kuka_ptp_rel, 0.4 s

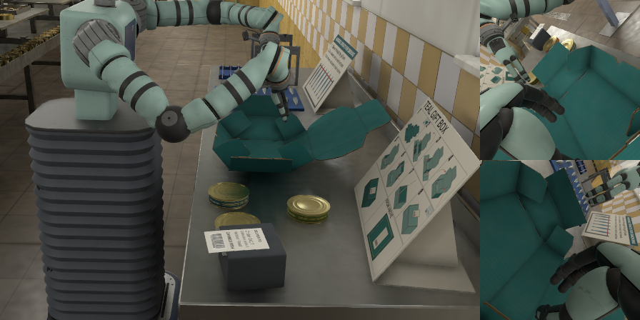R joints 45 39 -5 90 112 -115 -26, 541 -237 164, 31 -1 -95, 4 100 1, 26, tips 13 20 105, 18 58 105, 3 59 105. L joints 87 43 -70 84 134 -72 -19, 499 15 191, 0 0 -100, 3 100 0, 60, tips 12 -3 105, 18 -76 105, 3 -76 105. Torso joints 298. Base. Camera 380 -1629 610, 3 92 -39, 100 -2 3

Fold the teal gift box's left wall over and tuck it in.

R: PTP_REL {A1 1.68, A2 -2.31, A3 0.87, A4 -9.09, A5 -4.01, A6 1.23, A7 -7.82}
R: GRIP(26.2)
L: PTP_REL {A1 1.58, A2 -14.61, A3 -3.00, A4 -11.64, A5 -4.86, A6 4.83, A7 -0.05}
L: GRIP(72.5)
L: SET_thumb({thumb_x 0.0, thumb_y 4.0, thumb_z 0.0})
L: SET_index({index_x 0.0, index_y -4.2, index_z 0.1})
L: SET_middle({middle_x 0.0, middle_y -4.2, middle_z 0.0})
